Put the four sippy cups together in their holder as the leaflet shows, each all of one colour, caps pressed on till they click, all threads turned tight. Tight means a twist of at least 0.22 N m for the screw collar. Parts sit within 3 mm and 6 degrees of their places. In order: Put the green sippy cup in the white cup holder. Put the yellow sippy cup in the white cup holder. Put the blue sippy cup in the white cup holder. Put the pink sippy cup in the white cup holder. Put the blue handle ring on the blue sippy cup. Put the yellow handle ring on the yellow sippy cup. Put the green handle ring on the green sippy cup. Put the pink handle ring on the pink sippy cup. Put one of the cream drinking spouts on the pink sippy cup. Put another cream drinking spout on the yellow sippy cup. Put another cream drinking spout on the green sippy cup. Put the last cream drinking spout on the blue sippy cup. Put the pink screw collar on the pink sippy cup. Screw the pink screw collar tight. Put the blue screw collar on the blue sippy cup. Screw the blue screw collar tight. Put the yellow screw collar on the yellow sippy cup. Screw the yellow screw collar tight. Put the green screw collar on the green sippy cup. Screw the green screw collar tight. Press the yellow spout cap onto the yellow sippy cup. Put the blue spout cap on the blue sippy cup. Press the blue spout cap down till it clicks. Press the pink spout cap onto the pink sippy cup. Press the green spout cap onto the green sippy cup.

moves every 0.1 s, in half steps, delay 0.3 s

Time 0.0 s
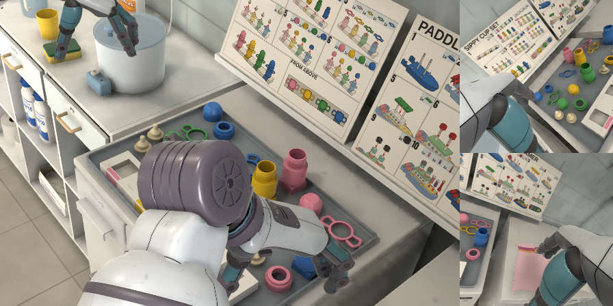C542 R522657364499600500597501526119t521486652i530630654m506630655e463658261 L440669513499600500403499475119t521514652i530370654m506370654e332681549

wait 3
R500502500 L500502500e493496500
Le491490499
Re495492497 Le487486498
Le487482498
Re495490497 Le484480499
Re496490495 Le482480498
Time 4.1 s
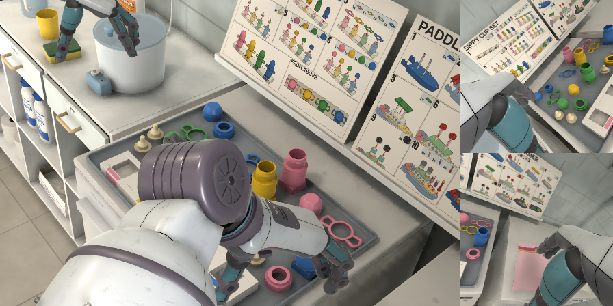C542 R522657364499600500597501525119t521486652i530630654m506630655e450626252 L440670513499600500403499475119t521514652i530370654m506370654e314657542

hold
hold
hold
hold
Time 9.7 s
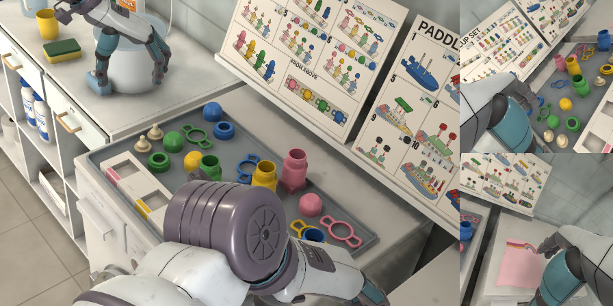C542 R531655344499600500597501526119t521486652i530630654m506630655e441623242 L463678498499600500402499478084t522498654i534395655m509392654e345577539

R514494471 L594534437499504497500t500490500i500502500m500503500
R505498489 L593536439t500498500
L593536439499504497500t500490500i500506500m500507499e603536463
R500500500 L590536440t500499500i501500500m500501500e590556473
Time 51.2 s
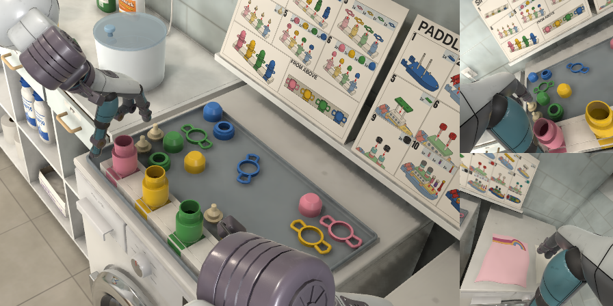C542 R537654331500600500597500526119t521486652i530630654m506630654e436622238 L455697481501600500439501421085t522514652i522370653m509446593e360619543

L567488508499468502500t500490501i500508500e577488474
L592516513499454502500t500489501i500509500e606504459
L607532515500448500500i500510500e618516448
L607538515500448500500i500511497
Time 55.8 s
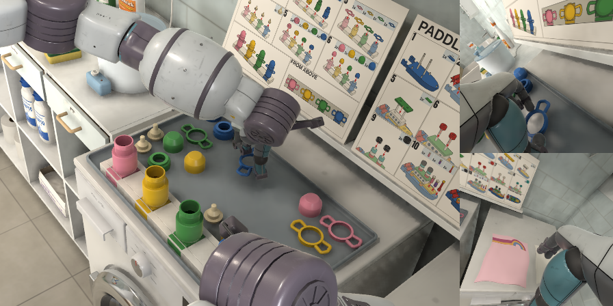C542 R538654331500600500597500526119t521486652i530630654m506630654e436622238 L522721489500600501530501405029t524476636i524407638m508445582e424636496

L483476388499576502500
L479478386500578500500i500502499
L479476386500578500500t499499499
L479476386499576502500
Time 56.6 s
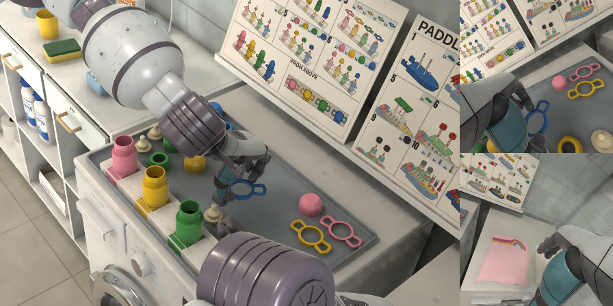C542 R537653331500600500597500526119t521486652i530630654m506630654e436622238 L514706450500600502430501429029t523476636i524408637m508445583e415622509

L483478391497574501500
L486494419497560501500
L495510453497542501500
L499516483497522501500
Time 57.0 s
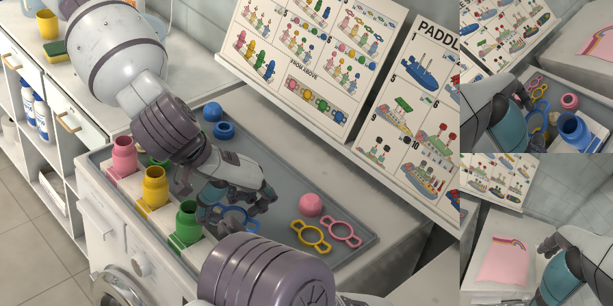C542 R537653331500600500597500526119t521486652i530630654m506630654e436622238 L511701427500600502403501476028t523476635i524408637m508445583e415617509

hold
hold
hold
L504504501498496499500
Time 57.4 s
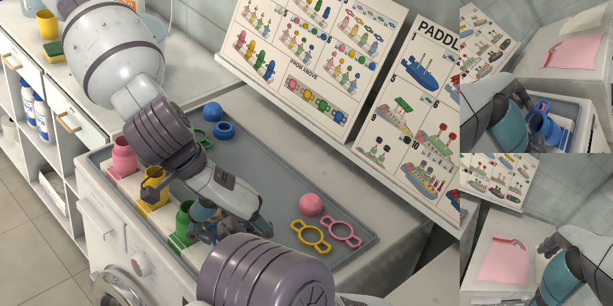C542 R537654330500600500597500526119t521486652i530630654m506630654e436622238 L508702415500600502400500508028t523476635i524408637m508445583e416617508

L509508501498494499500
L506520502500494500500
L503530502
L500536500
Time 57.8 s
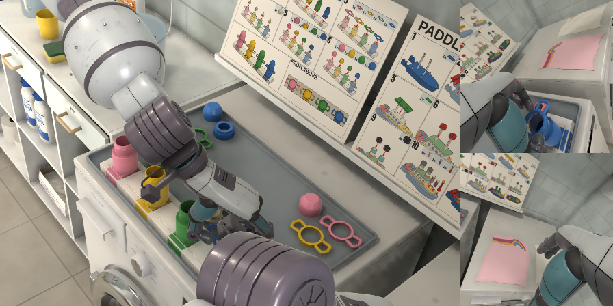C542 R537653331500600500597500526119t521486652i530630654m506630654e436622238 L509702415501600500400501507028t523476635i524408637m508445583e416618508

L500534500
L500522500
hold
hold
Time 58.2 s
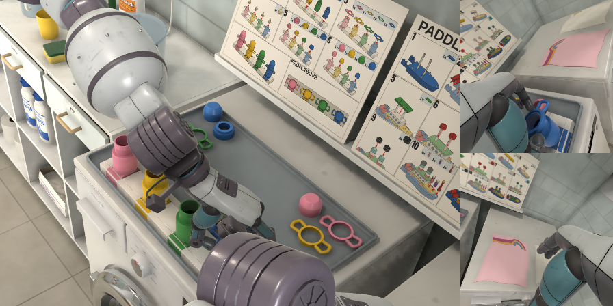C542 R537654331500600500597500526119t521486652i530630654m506630654e436622238 L510707416500600500400500505028t523475635i524408637m508445583e417621507

Lt501501498i500499498m500500510
Lt501498499i501502499
Lt500503500
L500492500i500502500
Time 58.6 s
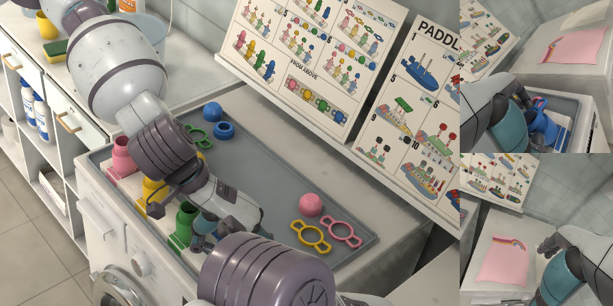C542 R537654331500600500597500526119t521486652i530630654m506630654e436622238 L510710416501600500400500505027t524474635i524409637m508445583e417622507

L500478500t500498499i500502499m500499500
L500468500499500497500i500502499m500500496
L500474500499500487500
L500486500499500480500t500497499i500502499m500500496
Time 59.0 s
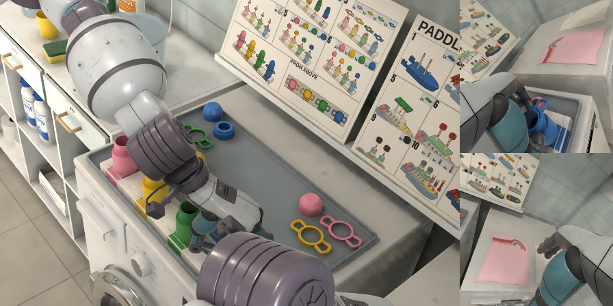C542 R537654331500600500597500526119t521486652i530630654m506630654e436622238 L509709416501600501400501505028t524477634i525410636m508445593e417622507

L501494503498498477500t500497500m500500496e486514515
L502496501499498483500t500500501i500500501m500500505
Lt500498501i500503501
L501502498499500497500t500496500i500504501m500500505
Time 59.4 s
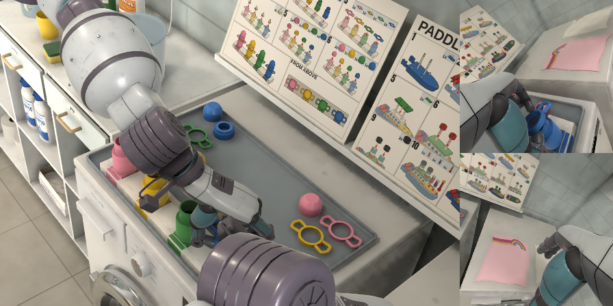C542 R537654330500600500597500526119t521486652i530630654m506630654e436622238 L510705416508600500400508505023t524472633i525412635m508445588e415622509

Lt500499500i501505500
Lt500499499i500501499
Lt500499499i500501499m500500497
Lt500499500i500499500
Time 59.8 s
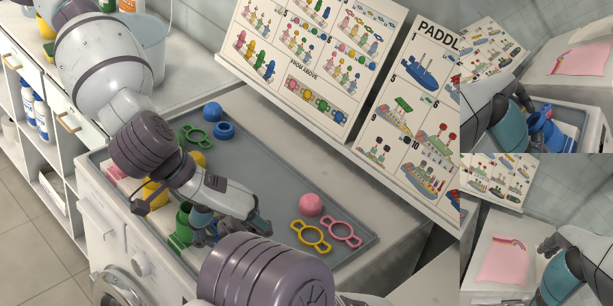C542 R537654331500600500597500526119t521486652i530630654m506630654e436622238 L511704416516599500401516504019t524470633i525415635m508445593e414623511

Lt500504502i499495502m500500499
Lt498508503i498490503m500500502
Lt499509503i498490503m500500503
Lt500507502m500500502
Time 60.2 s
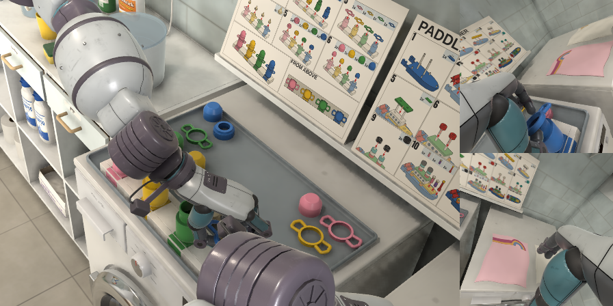C542 R537654331500600500597500526119t521486652i530630654m506630654e436622238 L511704416516599499401516504017t524468633i526417635m508445590e414623511

Lt501503501
L500498500
hold
L501498498
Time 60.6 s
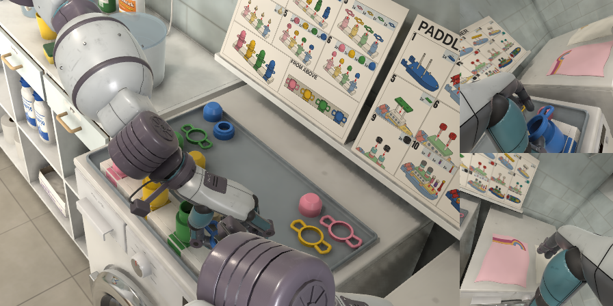C542 R537654331500600500597500526119t521486652i530630654m506630654e436622238 L511704416516599499401516504031t523478636i524406638m508446593e414623511

hold
L502502501
L502508501
L500512500
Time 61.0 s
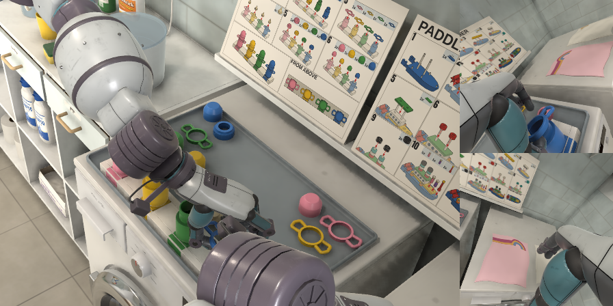C542 R537654331500600500597500526119t521486652i530630654m506630654e436622238 L511704415516599499401516504033t524479637i524406638m508446593e414623511

L498514499
L500514500
L500514500
L500512500
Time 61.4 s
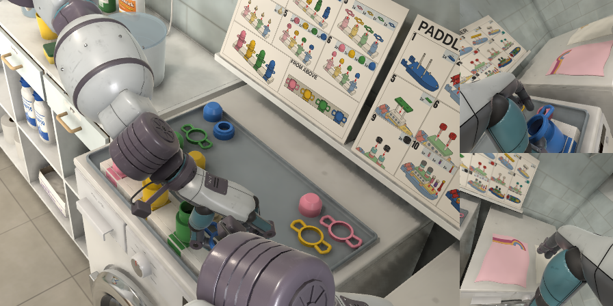C542 R537654331500600500597500526119t521486652i530630654m506630654e436622238 L511705415516599499401516504033t524479637i524405638m508446593e414624510

hold
hold
hold
L498506499
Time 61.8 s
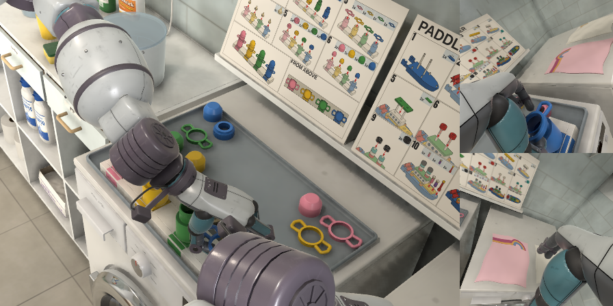C542 R537654331500600500597500526119t521486652i530630654m506630654e436622238 L511708416516599500401516504033t524479637i524405638m508446592e414625510

L494506498
L489504498501500498500
L487502498
L488500500501500496500
L491498499m500501501
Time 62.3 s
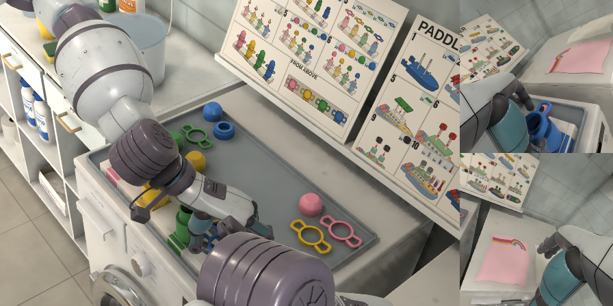C542 R537654331500600500597500526119t521486652i530630654m506630654e436622238 L510708415516599500401516504033t524479637i524405638m508445592e414626510

L491498499
L494496498501500498500
L496496499
Lm500499500
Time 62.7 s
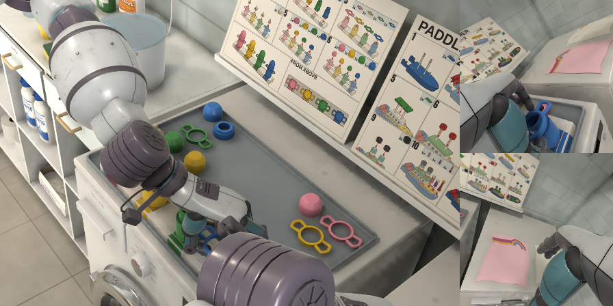C542 R537654331500600500597500526119t521486652i530630654m506630654e436622238 L508707415518598500402518504032t524479637i524405638m508446593e413626511

L503500499
L507500500
L509500501
L509500501
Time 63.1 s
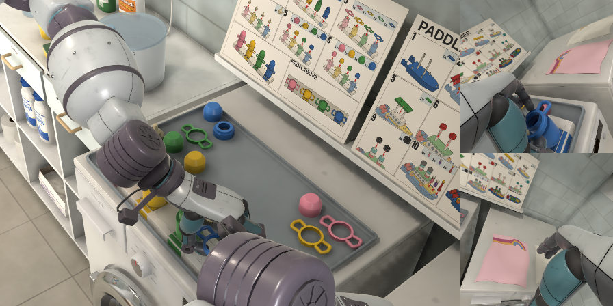C542 R537654331500600500597500526119t521486652i530630654m506630654e436622238 L507707415519598501402519504033t524479637i524405638m508446593e412626512

L506500502
hold
hold
hold
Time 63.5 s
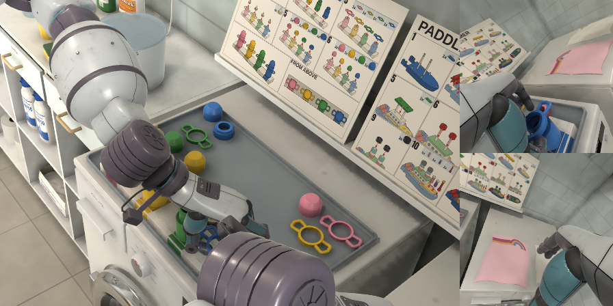C542 R537654331500600500597500526119t521486652i530630654m506630654e436622238 L509707415519598501402519504033t524479637i524405638m508445593e413626511

L502498501499500504500t499501503i499499503
L506496502501500510500t498503507i499497507
L509492501500500514500i498496507
L509494501500500514500
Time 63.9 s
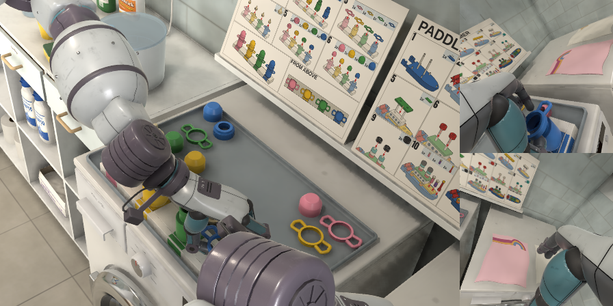C542 R537654331500600500597500526119t521486652i530630654m506630654e436622238 L509707415519598500402519504033t524479637i524405638m508445593e413626511

L506498502500500514500t499500501
L503502502500500514500
L502504501498500513500t500502501
L502504501500500512500
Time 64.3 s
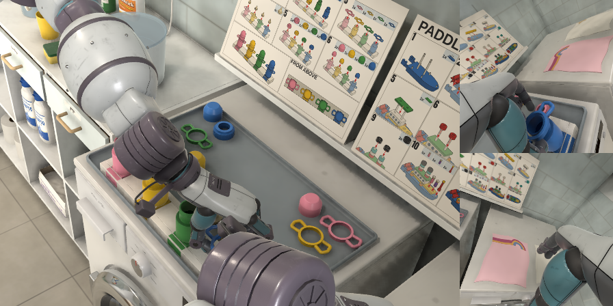C542 R537654331500600500597500526119t521486652i530630654m506630654e436622238 L510706416510600501401510504038t522482644i522401646m508445593e415623509

hold
L502500501501500503500
hold
hold
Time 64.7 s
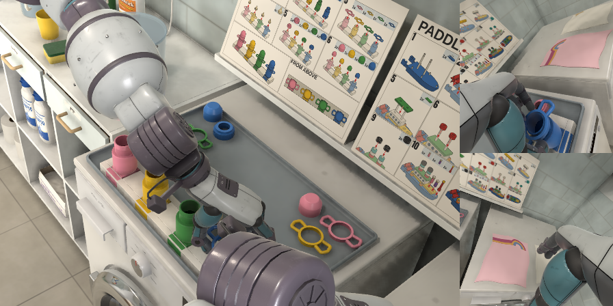C542 R537654331500600500597500526119t521486652i530630654m506630654e436622238 L510707416501600500400501504040t522483645i522401646m508445593e417621507

hold
L500496500
L500494500
L502494501
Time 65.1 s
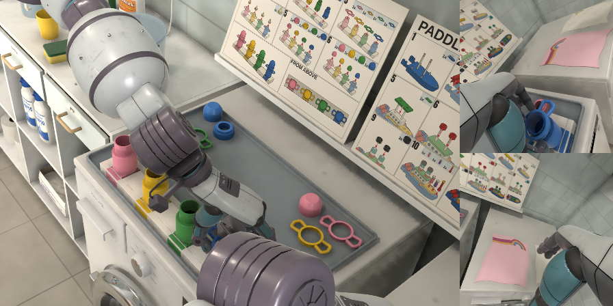C542 R537654331500600500597500526119t521486652i530630654m506630654e436622238 L511707416500600500400500504040t522484645i522401646m508445593e417620507

L502498504
L503500507
L504500508
L503500507
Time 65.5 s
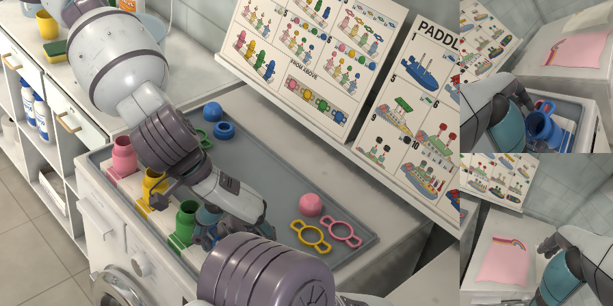C542 R537654331500600500597500526119t521486652i530630654m506630654e436622238 L511706416500600500400500504040t522484645i522401646m508445593e417620507

hold
hold
hold
hold
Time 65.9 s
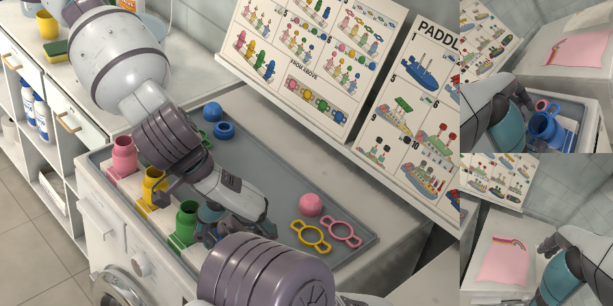C542 R537654331500600500597500526119t521486652i530630654m506630654e436622238 L511706418500600500400500504040t522484645i522401646m508445593e417620508

L498506496500502500500
L494510494500506500500e501498498
L493516493500508500500
L493514493500508500500
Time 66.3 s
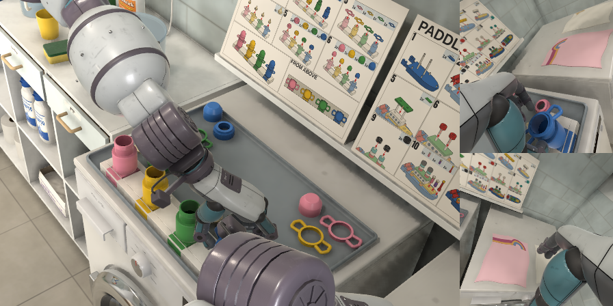C542 R537654331500600500597500526119t521486652i530630654m506630654e436622238 L511706417500600500400500504040t522484645i522401646m508445593e417620508

L492518495500506500500
L494512494500506500500
L497508498
hold
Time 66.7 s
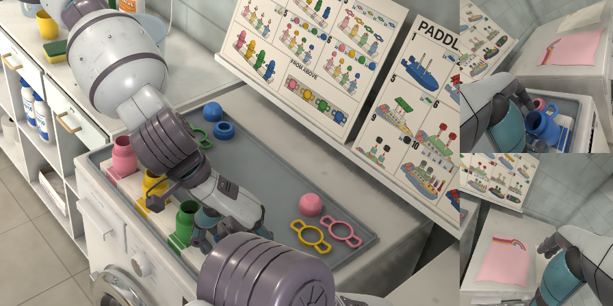C542 R537654331500600500597500526119t521486652i530630654m506630654e436622238 L510709416500600500400500509040t522484645i522401646m508445593e417620508

hold
Lm500501500
Lt501498497i501502497
L498506499t502494491i502505492
L498508499i502505492m500500501
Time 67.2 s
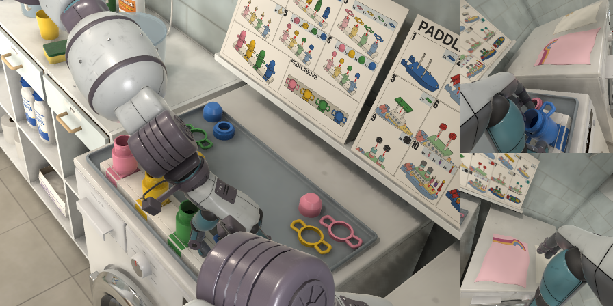C542 R537654331500600500597500526119t521486652i530630654m506630654e436622238 L509710415500600501401500511040t522484645i522401646m509446592e416621508

Lt501495492i501504492
Lt500496496i501504496
Lt500496498i501504498
Lt500502502i500500501
Lt500500503i500502500m500500499
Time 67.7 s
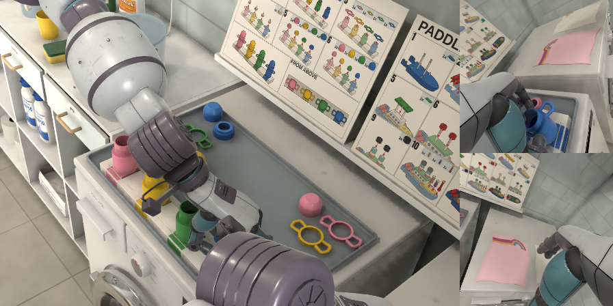C542 R537654331500600500597500526119t521486652i530630654m506630654e436622238 L509710415501600501401501511029t524477634i524408636m509446592e416621508

Lt500499502m500500496
Lt500498500i500502499
Lt501497497i501503499m500500496
Lm500500496
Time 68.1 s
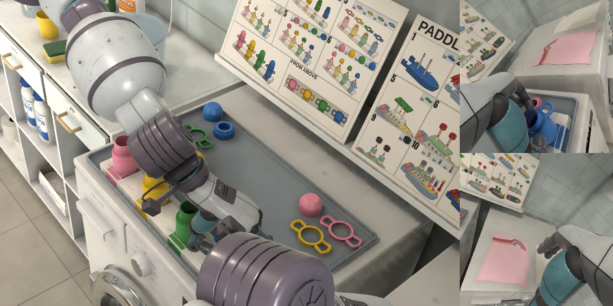C542 R537654331500600500597500526119t521486652i530630654m506630654e436622238 L509710415501600501401501511029t524477636i524409636m509446591e416621508

L500504500500498500500
L500502500500486500500t500498499m500500497
L498502499500474500500
L498504499500466500500
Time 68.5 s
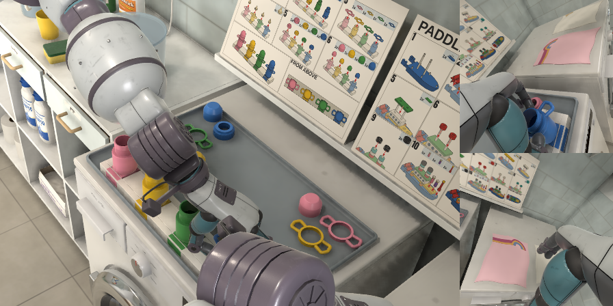C542 R537654331500600500597500526119t521486652i530630654m506630654e436622238 L509710415501600501401500511028t524476634i525409635m509446585e416621508

L498504499499464502500
L498504499500462500500
L500502500502464501500
L498502499502476501500
